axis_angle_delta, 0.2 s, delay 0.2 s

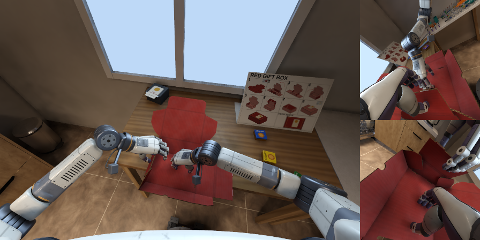R 404 -14 19, -1 -4 -100, 36 93 -4, 51, tips 15 13 125, 21 79 126, 4 80 125, -12 80 122, -27 83 109. L 400 97 136, 4 -17 -98, -17 97 -17, 50, tips 15 -15 124, 21 -80 125, 4 -80 125, -12 -80 122, -27 -82 109. Base. Head 0 50. Camera 126 -1 709, 64 0 -76, 0 -100 0

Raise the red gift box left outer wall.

right position: -0.3 -0.3 -0.8; rotation: -0.90 0.42 0.08 1.6; gripper: 5.3; thumb: 0.0 0.1 0.0; index: 0.1 0.3 0.0; middle: 0.0 0.0 0.0; ring: 0.0 -0.1 0.0; little: 0.0 0.0 0.0
left position: 1.2 6.6 1.2; rotation: -0.58 -0.14 0.80 7.2; gripper: 5.0; thumb: 0.0 0.1 0.0; index: 0.0 -0.1 0.0; middle: 0.0 0.0 0.0; ring: -0.1 0.0 0.0
base: 0.0 0.0 0.0
